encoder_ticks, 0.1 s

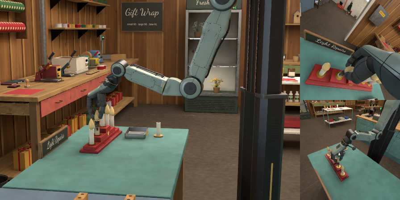R joints 23 13 97 -11 -74 16, 610 -245 157, -1 0 -100, 77 -64 0, 17, tips 20 38 148, 31 74 150, 8 74 150, -14 49 71. Torso joints 824. Camera 703 1741 567, -17 -97 -17, -98 17 0
2310,2192,3147,1926,1206,2235,17,20,38,148,31,74,150,8,74,150,-14,49,71,824

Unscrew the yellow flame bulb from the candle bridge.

2359,2193,3144,2070,1223,2014,1,19,55,143,29,63,147,8,66,147,-14,50,69,824
